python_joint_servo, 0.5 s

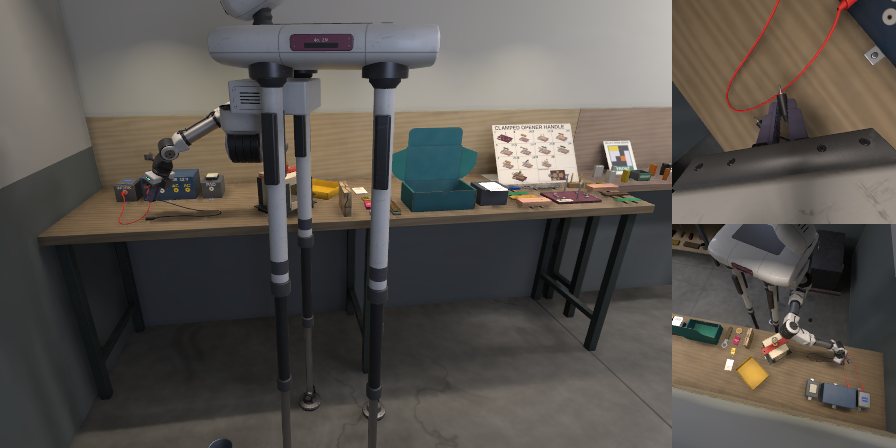R joints 81 106 -114 111 75 -39 -129, 738 -252 869, 48 -5 -87, -19 -98 -5, 12. Torso joints 661. Base. Camera -178 1101 1366, 13 -92 -38, -99 -14 0
arm.servo_j([1.422, 1.851, -1.989, 1.941, 1.302, -0.684, -2.250])
arm.gripper.move(0.012)
torso.move(0.661)
base.move(0.000, 0.000, 0.000)

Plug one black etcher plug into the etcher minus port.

arm.servo_j([1.376, 1.837, -1.971, 1.882, 1.199, -0.837, -1.811])
arm.gripper.move(0.000)
torso.move(0.662)
